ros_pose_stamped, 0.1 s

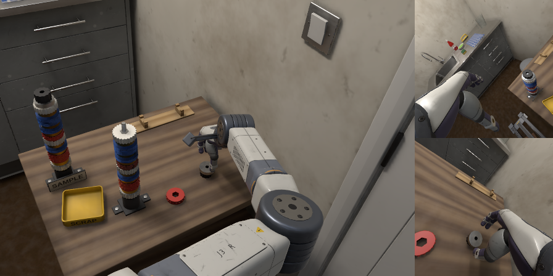R 618 -538 67, 0 0 -100, 100 6 0, 57, tips 15 11 124, 24 82 125, 7 83 126, -10 41 60, -22 40 55. L 625 -8 417, 0 0 -100, -100 0 0, 96, tips 15 12 123, 21 -106 124, 4 -106 125, -13 -107 122, -28 -104 102. Base. Camera -76 -297 828, 69 -23 -68, -25 -97 7
right_pose: {position: {x: 0.6179, y: -0.5381, z: 0.0666}, orientation: {x: 0.686, y: 0.727, z: 0.000, w: 0.000}}
right_gripper: {position: 0.0570}
right_thumb: {thumb_x: 0.0151, thumb_y: 0.0107, thumb_z: 0.1244}
right_index: {index_x: 0.0239, index_y: 0.0825, index_z: 0.1254}
right_middle: {middle_x: 0.0065, middle_y: 0.0829, middle_z: 0.1258}
right_ring: {ring_x: -0.0098, ring_y: 0.0411, ring_z: 0.0602}
right_little: {little_x: -0.0218, little_y: 0.0403, little_z: 0.0551}
left_pose: {position: {x: 0.6249, y: -0.0078, z: 0.4174}, orientation: {x: 0.707, y: -0.707, z: 0.000, w: 0.000}}
left_gripper: {position: 0.0960}
left_thumb: {thumb_x: 0.0151, thumb_y: 0.0120, thumb_z: 0.1231}
left_index: {index_x: 0.0211, index_y: -0.1057, index_z: 0.1242}
left_middle: {middle_x: 0.0040, middle_y: -0.1062, middle_z: 0.1253}
left_ring: {ring_x: -0.0125, ring_y: -0.1069, ring_z: 0.1215}
left_little: {little_x: -0.0281, little_y: -0.1044, little_z: 0.1022}
base: {forward: 0.0000, left: 0.0000, turn_left: 0.000}

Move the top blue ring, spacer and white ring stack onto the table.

right_pose: {position: {x: 0.6178, y: -0.5381, z: 0.0836}, orientation: {x: 0.686, y: 0.727, z: 0.000, w: 0.000}}
right_gripper: {position: 0.0567}
right_thumb: {thumb_x: 0.0145, thumb_y: 0.0116, thumb_z: 0.1245}
right_index: {index_x: 0.0240, index_y: 0.0830, index_z: 0.1254}
right_middle: {middle_x: 0.0065, middle_y: 0.0828, middle_z: 0.1258}
right_ring: {ring_x: -0.0098, ring_y: 0.0401, ring_z: 0.0652}
right_little: {little_x: -0.0217, little_y: 0.0394, little_z: 0.0585}
left_pose: {position: {x: 0.6249, y: -0.0077, z: 0.4174}, orientation: {x: 0.707, y: -0.707, z: 0.000, w: 0.000}}
base: {forward: -0.0002, left: -0.0001, turn_left: 0.000}
